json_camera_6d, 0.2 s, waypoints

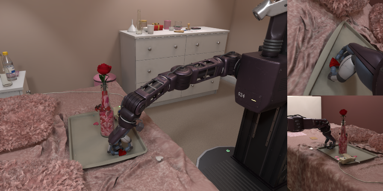R -78 214 755, 24 86 45, -95 31 -7, 14, tips 14 21 90, 14 58 91, 5 37 55, -9 39 96, -18 34 45. Camera 514, 1 -91 -42
{"arm": {"position": [-0.078, 0.214, 0.755], "rotation": [0.201, 0.407, -0.891, -0.949, 0.306, -0.074], "gripper": 0.014, "thumb": [0.014, 0.021, 0.090], "index": [0.014, 0.058, 0.091], "middle": [0.005, 0.037, 0.055], "ring": [-0.009, 0.039, 0.096], "little": [-0.018, 0.034, 0.045]}}

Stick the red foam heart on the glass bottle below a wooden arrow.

{"arm": {"position": [-0.076, 0.214, 0.755], "rotation": [0.253, 0.353, -0.901, -0.945, 0.288, -0.153], "gripper": 0.012, "thumb": [0.014, 0.022, 0.090], "index": [0.014, 0.057, 0.092], "middle": [0.005, 0.037, 0.056], "ring": [-0.010, 0.039, 0.097], "little": [-0.018, 0.034, 0.045]}}
